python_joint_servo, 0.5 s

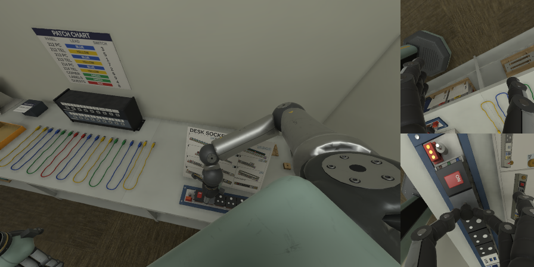R joints 58 47 -102 120 -70 -39 -143, 316 -208 87, 3 -5 -100, 53 -84 6, 15, tips 0 -18 144, 23 78 145, 0 14 146, -23 87 141. L joints 100 71 -124 117 -66 -7 -32, 401 382 211, -1 -1 -100, 96 26 -1, 126, tips 0 76 145, 23 -74 147, 0 -74 147, -23 -74 147. Torso joints 916. Base. Head -30 50. Camera 121 -38 838, 56 -32 -77, -50 -87 0
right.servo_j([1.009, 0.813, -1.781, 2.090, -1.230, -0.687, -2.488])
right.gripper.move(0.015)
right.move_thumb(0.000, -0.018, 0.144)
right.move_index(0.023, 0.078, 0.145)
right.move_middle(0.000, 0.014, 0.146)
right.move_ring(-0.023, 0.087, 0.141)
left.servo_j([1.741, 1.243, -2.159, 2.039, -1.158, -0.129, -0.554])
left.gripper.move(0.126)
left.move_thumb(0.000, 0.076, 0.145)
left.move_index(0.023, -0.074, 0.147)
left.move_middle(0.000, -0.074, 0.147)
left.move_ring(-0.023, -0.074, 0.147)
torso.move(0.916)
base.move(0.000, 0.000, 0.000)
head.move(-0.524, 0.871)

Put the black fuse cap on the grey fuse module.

right.servo_j([1.017, 0.792, -1.793, 2.079, -1.239, -0.686, -2.582])
right.gripper.move(0.001)
right.move_thumb(0.000, 0.001, 0.136)
right.move_middle(0.000, -0.015, 0.131)
right.move_ring(-0.023, 0.088, 0.141)
